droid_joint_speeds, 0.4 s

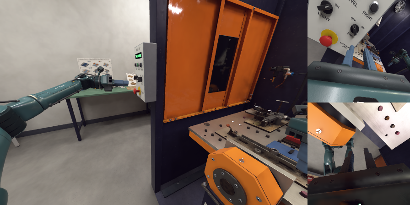R joints 120 49 -103 93 -64 107 35, 433 -265 180, -18 -3 -98, 17 -99 0, 29. L joints 111 68 -99 63 -13 57 134, 601 400 323, 65 -75 -9, -66 -62 42, 26. Torso joints 253. Base. Head 22 20. Camera 116 35 421, 87 35 -34, 37 -93 0

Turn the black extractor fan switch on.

[0.00, 0.00, 0.00, 0.00, 0.00, 0.00, 0.00, 0.74, -0.01, 0.01, -0.02, -0.08, 0.15, -0.10, 0.49, 0.77, 0.000, 0.000, 0.000, 0.000, 0.00, 0.00]
